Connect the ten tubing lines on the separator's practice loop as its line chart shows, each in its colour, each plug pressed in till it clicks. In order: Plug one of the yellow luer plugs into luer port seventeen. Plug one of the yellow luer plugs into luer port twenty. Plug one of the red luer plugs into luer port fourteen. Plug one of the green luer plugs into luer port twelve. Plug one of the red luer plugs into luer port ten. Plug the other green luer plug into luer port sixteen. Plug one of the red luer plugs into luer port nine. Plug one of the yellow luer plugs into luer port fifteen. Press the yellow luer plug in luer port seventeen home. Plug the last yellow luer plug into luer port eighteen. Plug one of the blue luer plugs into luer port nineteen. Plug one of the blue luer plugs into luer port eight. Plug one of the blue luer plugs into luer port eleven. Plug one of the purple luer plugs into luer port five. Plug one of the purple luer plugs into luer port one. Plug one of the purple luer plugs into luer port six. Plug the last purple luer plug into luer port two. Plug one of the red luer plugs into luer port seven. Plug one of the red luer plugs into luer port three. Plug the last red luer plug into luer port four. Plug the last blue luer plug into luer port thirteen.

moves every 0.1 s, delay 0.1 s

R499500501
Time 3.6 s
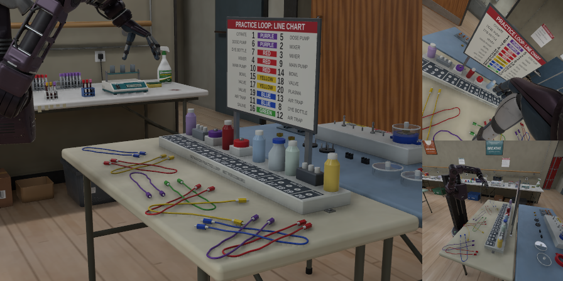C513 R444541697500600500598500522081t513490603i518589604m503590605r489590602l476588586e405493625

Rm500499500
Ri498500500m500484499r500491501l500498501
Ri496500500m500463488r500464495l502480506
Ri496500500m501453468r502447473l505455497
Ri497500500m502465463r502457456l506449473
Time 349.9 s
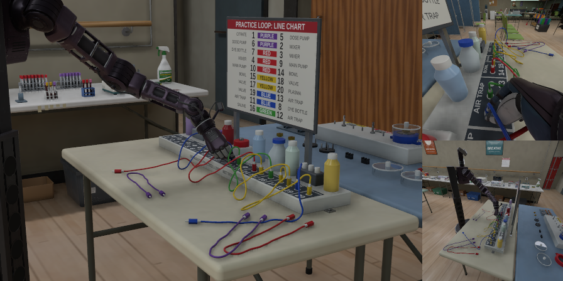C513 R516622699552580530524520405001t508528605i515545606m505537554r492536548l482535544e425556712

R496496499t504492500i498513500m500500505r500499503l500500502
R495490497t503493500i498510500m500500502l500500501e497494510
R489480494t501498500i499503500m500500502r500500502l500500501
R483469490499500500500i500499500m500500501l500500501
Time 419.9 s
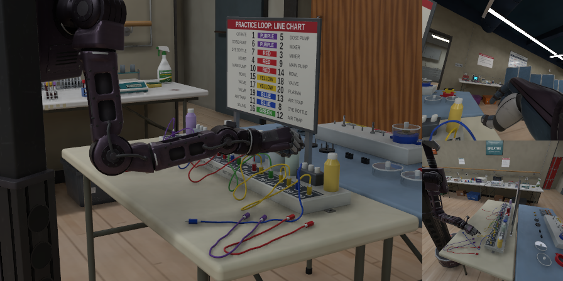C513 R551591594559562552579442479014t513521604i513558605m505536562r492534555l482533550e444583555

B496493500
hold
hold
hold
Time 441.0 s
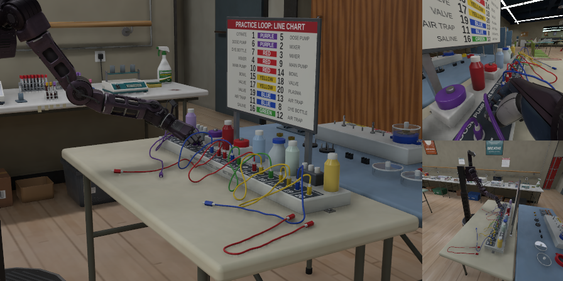C513 R488621749559573536559492419001t511529604i513548605m505537553r491536547l482535543e387572732

R499506501t502520492i503481491
R499506501t502523490i503479489
R500506500t503525489i504477488
R500506499t503528486i504475486
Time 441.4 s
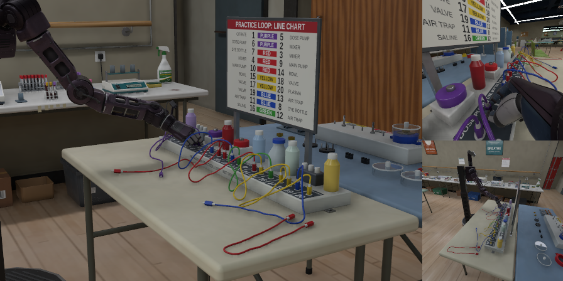C513 R488622749559572536559492419000t512530604i514548605m505537553r491536547l482535543e388571732

R499507498
R497507499t503528487
R497508499
R497508501
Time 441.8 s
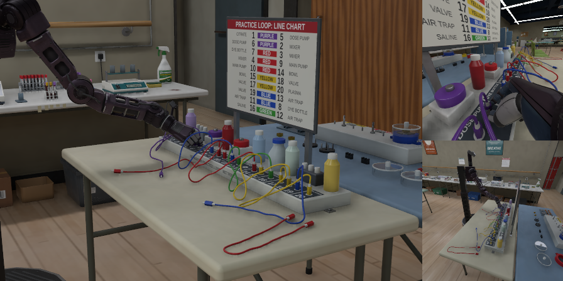C513 R488622749559572536559492419000t513530604i514548604m505537553r491536547l482535543e388571732

R498508502
R499508501500500501500
hold
hold
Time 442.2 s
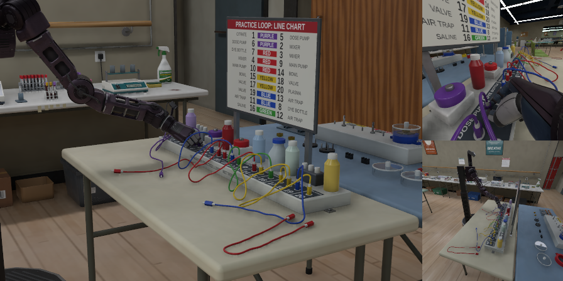C513 R488622749559572536559492419000t514530604i514548605m505537553r491536547l482535543e388571732

R499506500
R499504500501500502500
R499503500503500502500
R499502499505500501500t501527486
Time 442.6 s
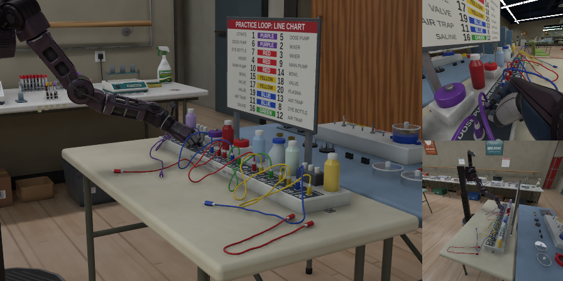C513 R488622749559572537559494419000t513530604i514548605m505537553r491536547l482535543e388571732

R498503499506500501500
R498504499506500501500
R498505499505500501500
R499507499503500501500
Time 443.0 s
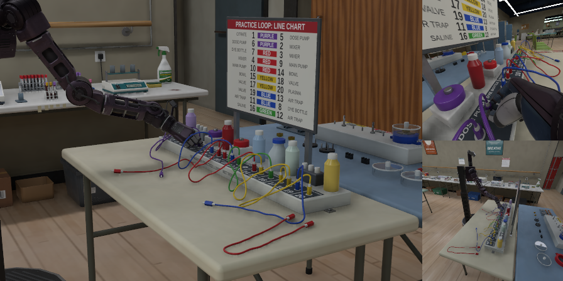C513 R488622749558569543559500419000t512530604i514548605m505537553r491536547l482535543e387572731

R499508500
R498509500
hold
R498508500
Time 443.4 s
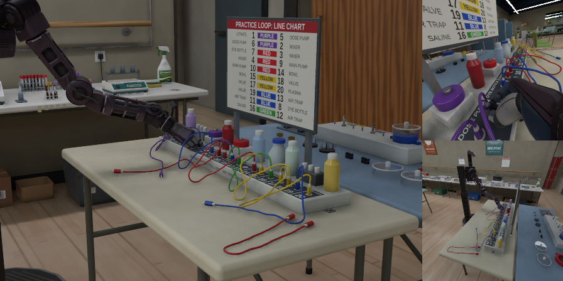C513 R488623748558568544559502419000t513530604i514548605m505537553r491536547l482535543e388572731

R499505501
hold
hold
R498502501t501521492i504480491
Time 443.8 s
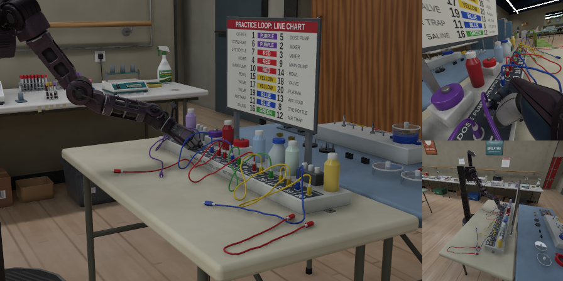C513 R488624748558568544559502419000t513530604i514548605m505537553r491536547l482535543e388572731

R498499501t500507498i501493498
Rt500499500i500501500
R498499501t500497500i500503500
R496497499t500495500i500504500
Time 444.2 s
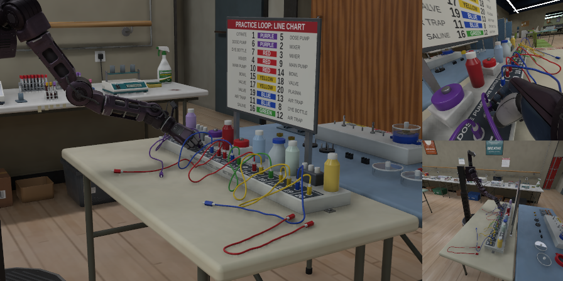C513 R488623748558569544559502419003t512528604i513550605m505537553r491536547l482535543e387572731

R494491496t500492500i499507500m500500503r500500503l500499501
R487479489t500494500i499507500m500499504r500499503l500498505
R479467482499500499500i499504500m500499507r500498506l500499503
R473459477495498495500i500501500m500500504r500499503
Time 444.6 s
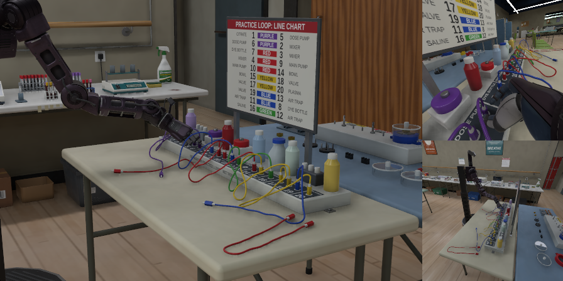C513 R485618746558569544559502419013t512521604i513557605m506537556r492535549l482533546e383575729

R472456476490495491500m500501503l501500501
R475460477486492486500m500500502r500500502
R480467481485491483500m500500503r500500503l500500501e472508469
R487479488488493486500r500500502l500500501e481504477
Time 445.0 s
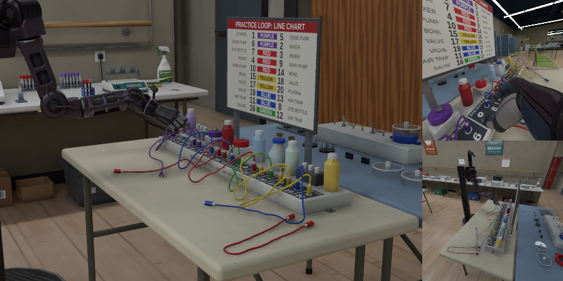C513 R475602736564567539564483425014t512521604i513558605m506537560r492534553l482533547e368581719

R493488494493496491500r500500502l500500501
R498495498l500500501
Rl500500501
R499500500499500499500l500500501
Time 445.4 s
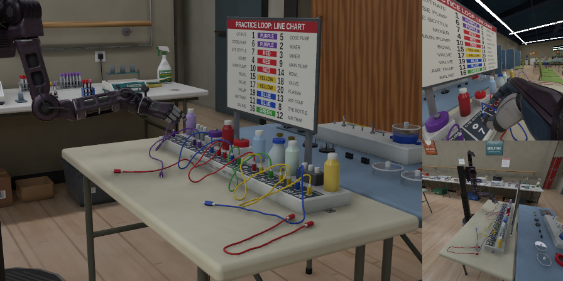C513 R473597734569563537565470430014t512521604i513558605m506537562r492534555l482533548e363582712

R499500500
hold
Rl501500501
hold
B501501500
B505508500
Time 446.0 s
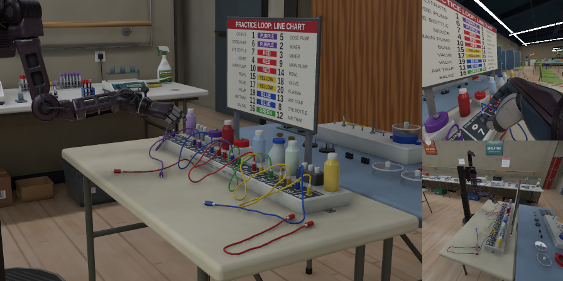C513 R473598734569563536565469430014t512521604i513558605m506537562r492534556l482533550e363583713

B513520499
B522533499
B528542499
B531546499
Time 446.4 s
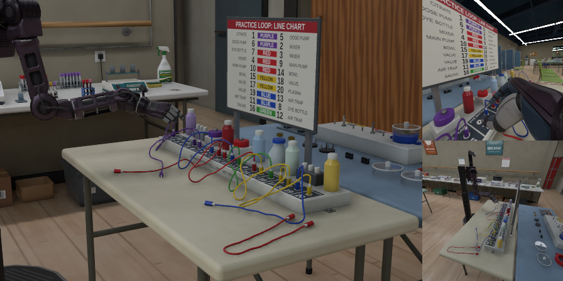C513 R469598740569563536564469430014t512521604i513558605m506537562r492534556l482533550e359583720

B530544499
B524535499
B515523499
hold
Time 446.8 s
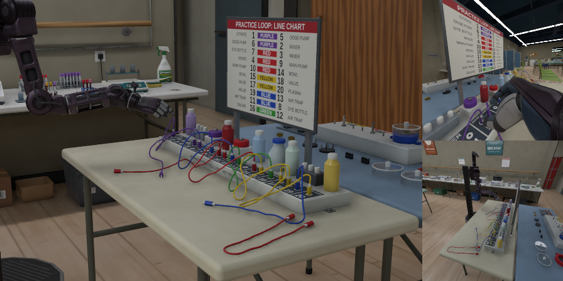C513 R459597761569563536564469430014t512521604i513558605m506537562r492534556l482533550e350583739

hold
hold
hold
hold
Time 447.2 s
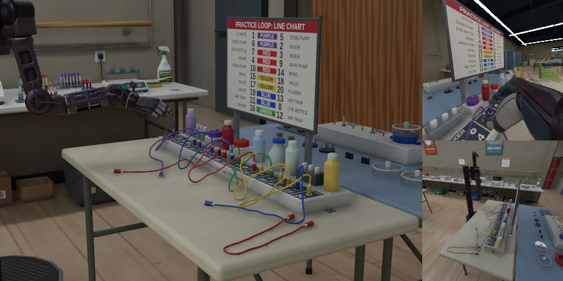C513 R459598761569563536564469430014t512521604i513558605m506537562r492534556l482533550e349583741

hold
hold
hold
R499500495
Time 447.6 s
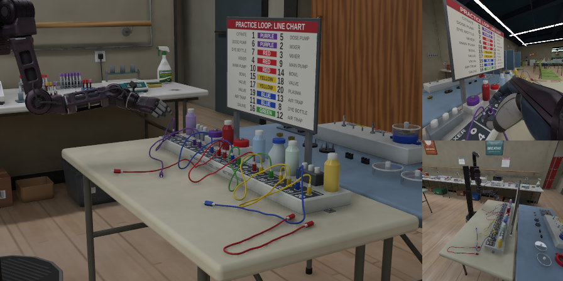C513 R458598762569563536564469430014t512521604i513558605m506537562r492534556l482533550e349583742

R499500488499500500500
R499503475493498503500
R499506465487497507500
R499510460480495510500
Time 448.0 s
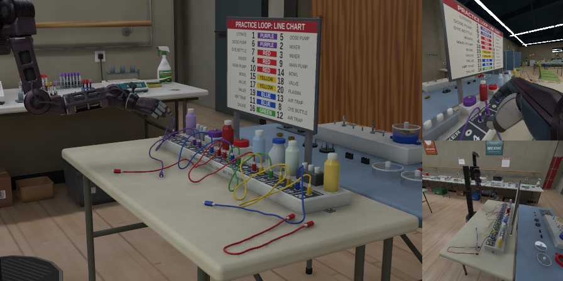C513 R458598757568565534565468431014t512521604i513558605m506537562r492534556l482533550e349582737

R499510462476495512500
R499510465474494513500e516485458
R500509467473494514500e518482461
R500509467473494514500e518481465
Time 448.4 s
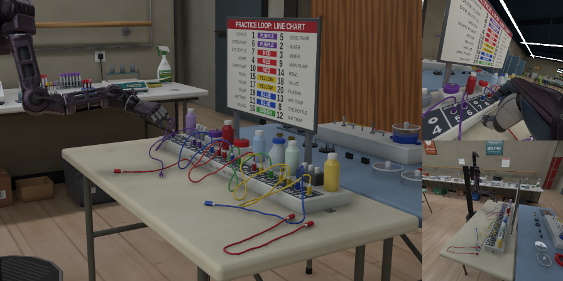C513 R458603741555582516575460447014t512521604i513558605m506537562r492534556l482533550e353578721

R500509467473494514500
R499510468473494514500
R499510468473494514500
R499511469473494514500
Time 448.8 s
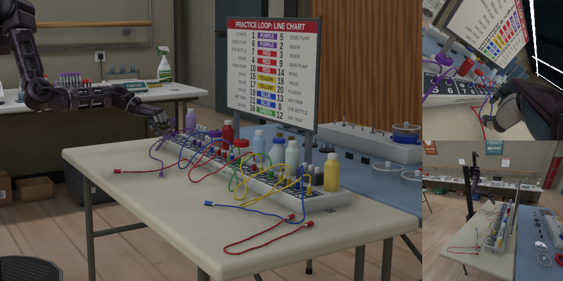C513 R458607727539591487586459469014t512521604i513558605m506537562r492534556l482533550e360571709

R500512469474494514500
R500514469473494514500
R500516470473494514500
R499520472474494513500e517489498
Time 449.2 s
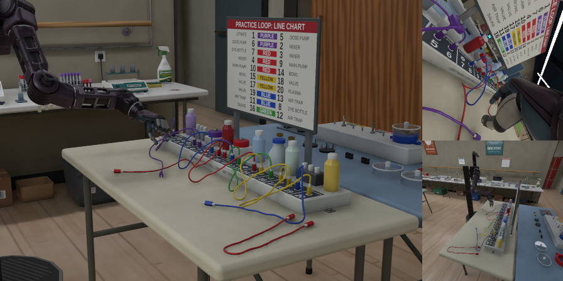C513 R457612713524587457595469491014t512521604i513558605m506537562r492534556l482533550e366565703

R500524474476494512500
R500525479482495509500
R500524485488497506500
R499518493
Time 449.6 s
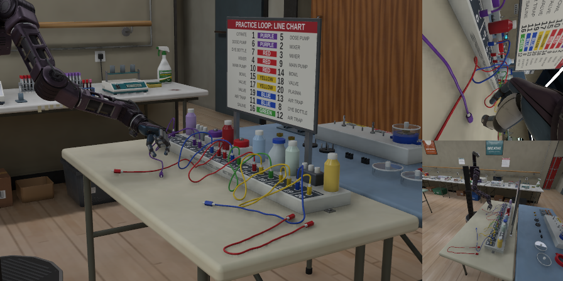C513 R457621701516572432599484506014t512521604i513558605m506537562r492534556l482533550e371562704

R499510498
hold
hold
hold
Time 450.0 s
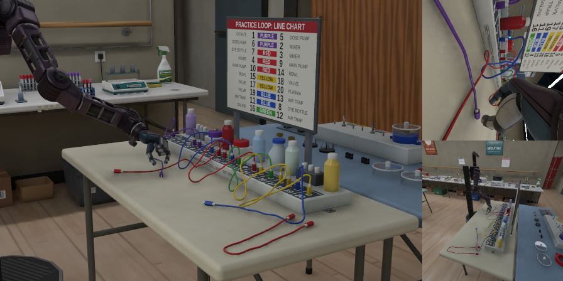C513 R457626699515569429599487508014t512521604i513558605m506537562r492534556l482533550e373564707

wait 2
R501501496
R502504491
R503508486501501501500
R503511484
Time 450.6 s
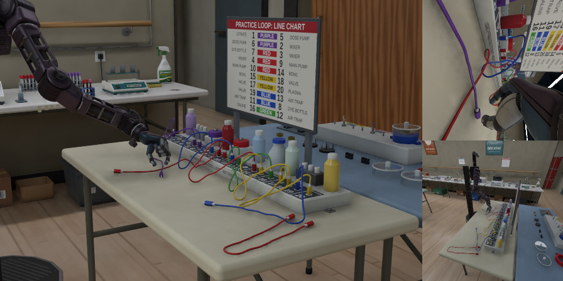C513 R458627697515569429599487508014t512521604i513558605m506537562r492534556l482533550e373564707

R503515488
R501517494
R500514499
R499508500
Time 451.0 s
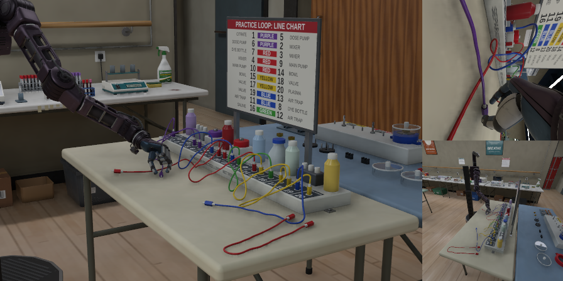C513 R459633693513570430599488507014t512521604i513558605m506537562r492534556l482533550e376564712

R499504500501500500500t503500501
R499503500
Rt506500501
Rt508499501
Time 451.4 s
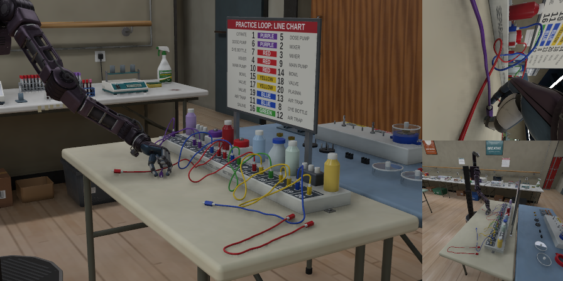C513 R459634693513570430599488507013t508522604i513558605m506537562r492534556l482533550e377564714

hold
Rt506504501i500496500
Rt505504501
Rt505505500i500496500
Rt505506500i500496500
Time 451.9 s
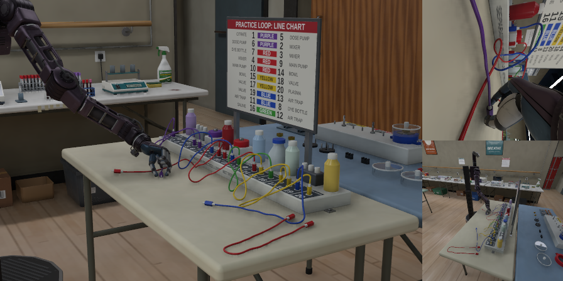C513 R459634693513570430599488506010t507523604i513555605m506537562r492534556l482533550e377564714

Rt505506500i500496500
Ri501495500
R498502500t505506500i501494500
Rt505505500i501493500
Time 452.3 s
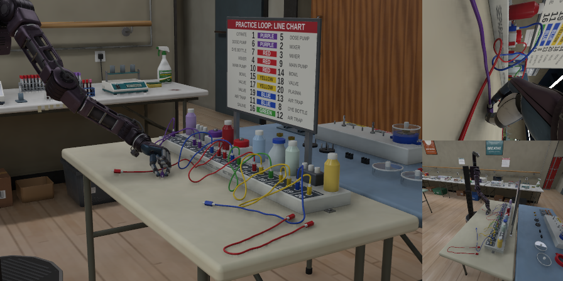C513 R459634693514570430599487507004t508528604i513552606m506537562r492534556l482533550e377564714

Rt505502500i501494499
Rt505507498i502489496m500500499r500500499
Rt505514495i503483493m500500497r500500497l500500498
Rt506520492i504479490
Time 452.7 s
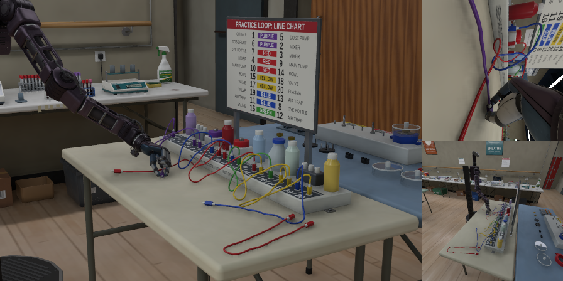C513 R459634693514570430599487507001t509530604i513551606m506537562r492534555l482533550e377564714

Rt505518493i504479491m500500497l500500498
Rm500500497r500500498l500500498
Rr500500498
Rm500500497r500500498l501500498
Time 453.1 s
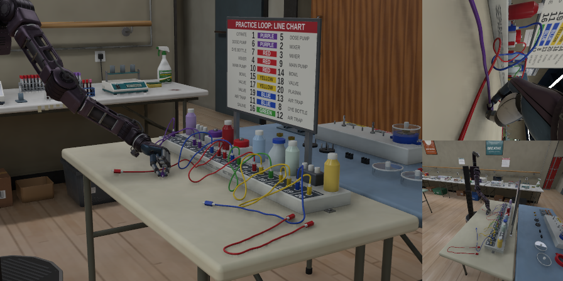C513 R459634692514570430599487507000t509532604i513550606m506537558r492534552l482533547e377564714

hold
Rm500500498r500500498l500500498
R498498500m500500498r500500498
R497492500
R494478500501501500500t504517493i504479491m500501498r500501498l500501499
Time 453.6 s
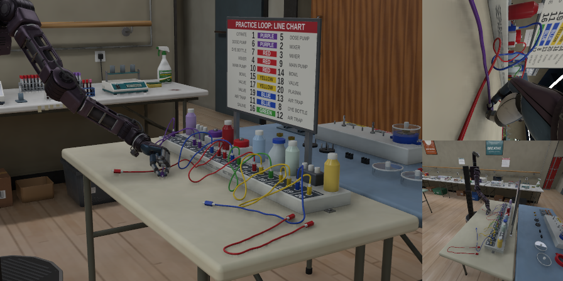C513 R459634692514570430599487507000t509531604i513550606m506537554r492534549l482533545e377564713

R489464500503501499500t504512496i503485494l500501499
R482456499508502497500t503510497i502487495l500501499
R476453498514504495500t504512496i502485494r500501499l500501499
R473453500519506493500t504515495i502484494
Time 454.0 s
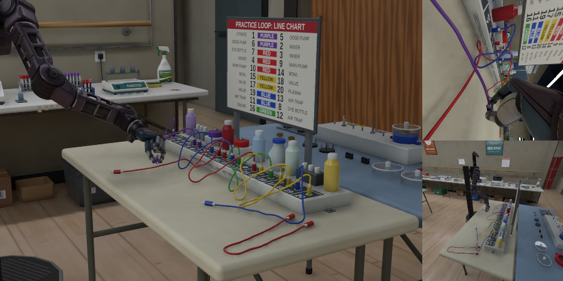C513 R454621692514575436599484504001t509530604i513549605m506538553r492535548l482535543e370561700

R473455504523507492500t504517494i503482493e465484466
R478460514526508491500t505519493i504480492r499501500
R485467526527509491500
R494477537527509492500
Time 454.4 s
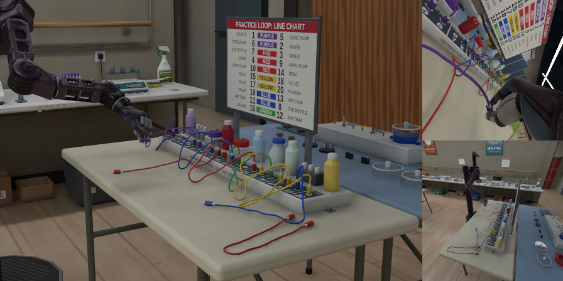C513 R445604696518590461596475487000t508530604i513548606m506538553r492536547l482535543e356555687

R500485545526509492500
R506491551525509493500t506516494i503484493e502522524
R509494553524508493500t506514495i503486494e508523529
R513495554522508494500t505513496i502488495e512522532
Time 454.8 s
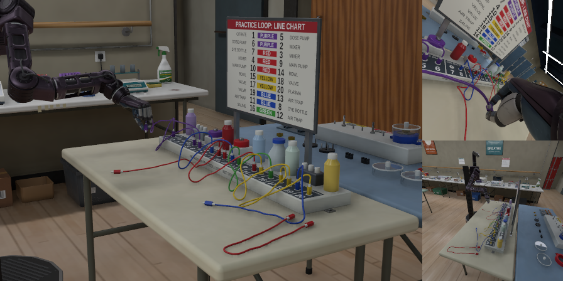C513 R446599715525596492591474467000t508530604i513548606m506538553r491536547l482535543e353562692

R515496555520507495500t505515495i502486494
R517497554519507496500t505516494i502484493
R518498554518506496500t506518493i504482492
R520498554516506496500t506519493i504481492
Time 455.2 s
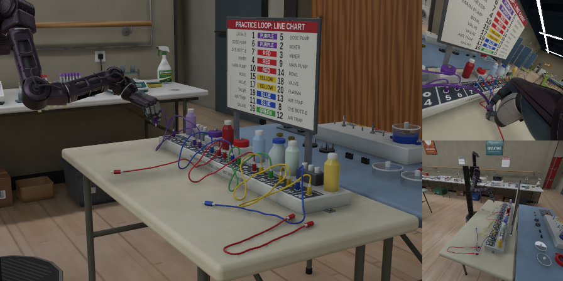C513 R452598736531594516585480451000t508530604i513548605m506538553r491536547l482535543e358571706

R521498555515505496500t506516494i503484493e520510544
R521500554514505497500t506518493i503482492e520506543
R521501554514505497500t506519493e519503545
R521506554514505497500i501481492e515502547
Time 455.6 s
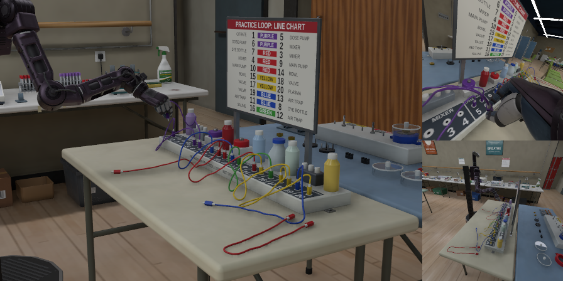C513 R461597758537587531580487441000t508532603i519547605m506538553r491536547l482535543e365575724

R518513552514505497500t508516494i496483492e511500547
R511526544514505497500t509514495e503501540
R505536533513505497500
R497539519509503498500
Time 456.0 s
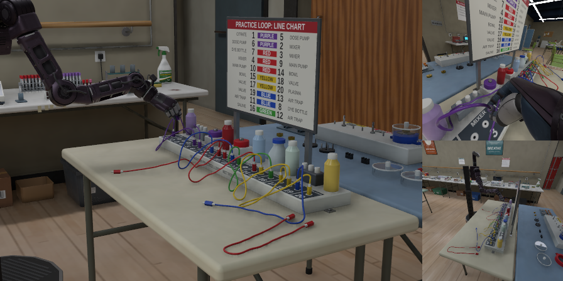C513 R468604778543579545575496434000t502533602i514547605m506538553r491536547l482535543e370575742

R493534507
R493523500
R496512498t511512497i502488495
Rt510507499i501492498
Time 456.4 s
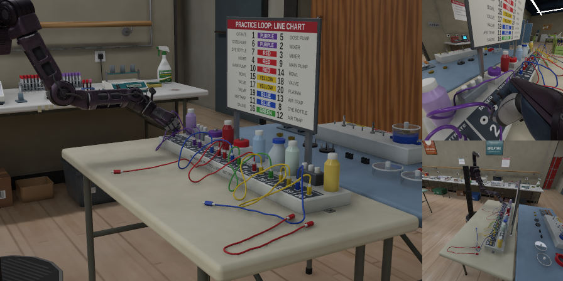C513 R466616781545575548574499433000t502533603i514547605m506538553r491536547l482535543e367576748

R498501499
Rt508509498
Rt505510497i502490496
hold
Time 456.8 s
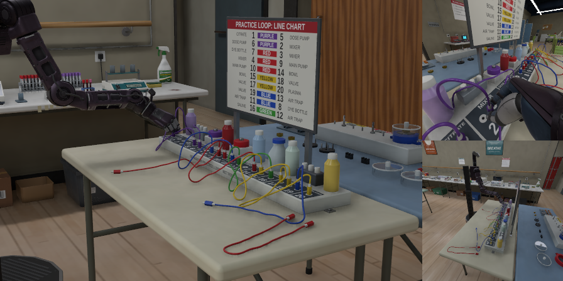C513 R466616781545575548574499433000t506531604i513549606m506538553r491536547l482535543e367577748

hold
hold
hold
R501500502501500501500
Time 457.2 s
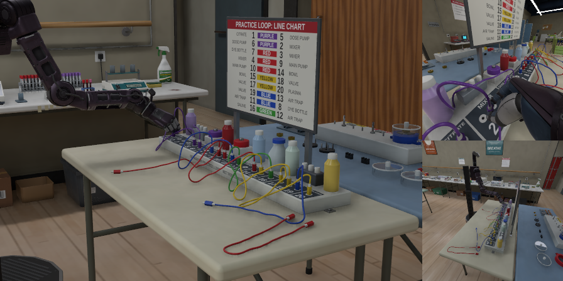C513 R466616781545575548574499433000t506530604i514548606m506538553r491536547l482535543e367577748

R503501504503500503500
R505503507506500505500
R506505508507500506500
R505505506506500504500
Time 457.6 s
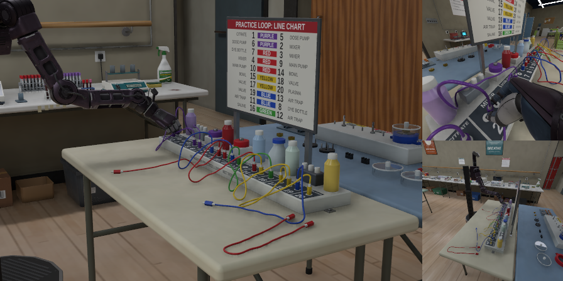C513 R467617783541575552574506433000t506530604i514548606m506538553r491536547l482535543e369576749

R503504504503500503500t507509498
R500503502
hold
hold
